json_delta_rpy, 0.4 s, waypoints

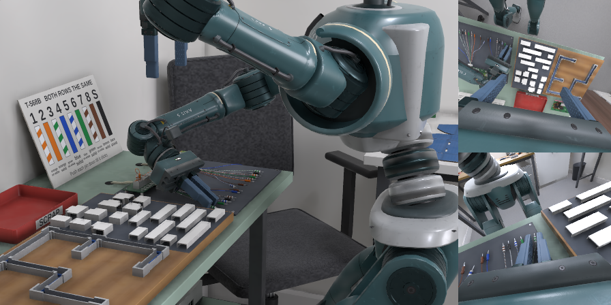R 333 53 821, -84 24 -49, 28 96 0, 11. L 353 200 1126, 0 0 -100, 0 100 0, 110. Base. Camera -212 1418 1376, 33 -90 -29, -94 -35 1

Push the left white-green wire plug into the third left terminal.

{"right": {"position": {"x": -0.5, "y": 0.2, "z": -3.2}, "grip": 0.00}, "left": {"position": {"x": 0.3, "y": 0.1, "z": -0.2}}, "base": {"forward": -0.2, "left": -0.1, "turn_left": 0.0}}
